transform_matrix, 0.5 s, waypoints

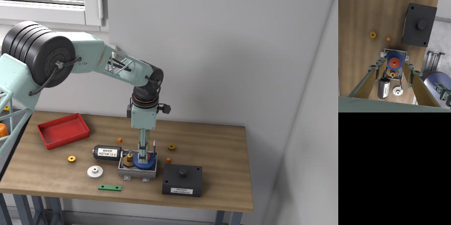R 811 -498 93, -1 1 -100, -100 0 1, 60. Camera -290 -601 1237, 76 1 -65, 6 -100 5
matrix: 0.004 -1.000 -0.010 0.811 -1.000 -0.004 0.007 -0.498 -0.007 0.010 -1.000 0.093; gripper: 0.060

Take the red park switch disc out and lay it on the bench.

matrix: 0.004 -1.000 0.001 0.811 -1.000 -0.004 -0.002 -0.498 0.002 -0.001 -1.000 0.082; gripper: 0.020
